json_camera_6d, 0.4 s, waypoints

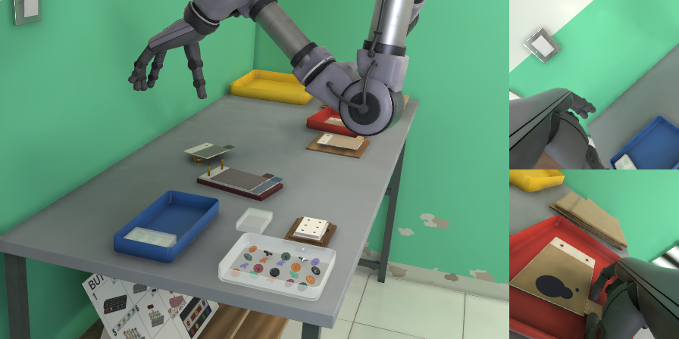R 316 -122 2148, -6 93 35, 56 -26 78, 10, tips 15 28 109, 22 60 110, 5 45 64, -12 43 56, -28 40 51. L -150 -152 1253, -6 93 35, 91 20 -37, 96, tips 15 12 123, 26 -105 124, 5 -106 125, -16 -106 122, -40 -102 103. Base. Camera 626, 6 -93 -35
{"right": {"position": [0.316, -0.122, 2.148], "rotation": [-0.823, -0.249, 0.510, 0.564, -0.257, 0.785], "gripper": 0.010, "thumb": [0.015, 0.028, 0.109], "index": [0.022, 0.060, 0.110], "middle": [0.005, 0.045, 0.064], "ring": [-0.012, 0.043, 0.056], "little": [-0.028, 0.040, 0.051]}, "left": {"position": [-0.150, -0.152, 1.253], "rotation": [0.420, -0.295, 0.859, 0.905, 0.203, -0.373], "gripper": 0.096, "thumb": [0.015, 0.012, 0.123], "index": [0.026, -0.105, 0.124], "middle": [0.005, -0.106, 0.125], "ring": [-0.016, -0.106, 0.122], "little": [-0.040, -0.102, 0.103]}, "base": [0.000, 0.000, 0.000]}

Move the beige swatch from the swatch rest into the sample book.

{"right": {"position": [0.316, -0.122, 2.148], "rotation": [-0.823, -0.249, 0.510, 0.564, -0.257, 0.785], "gripper": 0.016, "thumb": [0.016, 0.025, 0.109], "index": [0.023, 0.067, 0.110], "middle": [0.005, 0.043, 0.072], "ring": [-0.012, 0.041, 0.065], "little": [-0.028, 0.038, 0.057]}, "left": {"position": [-0.150, -0.152, 1.253], "rotation": [0.420, -0.295, 0.859, 0.905, 0.203, -0.373], "gripper": 0.096, "thumb": [0.015, 0.012, 0.123], "index": [0.026, -0.105, 0.124], "middle": [0.005, -0.106, 0.125], "ring": [-0.016, -0.106, 0.122], "little": [-0.040, -0.102, 0.103]}, "base": [0.000, 0.000, 0.000]}
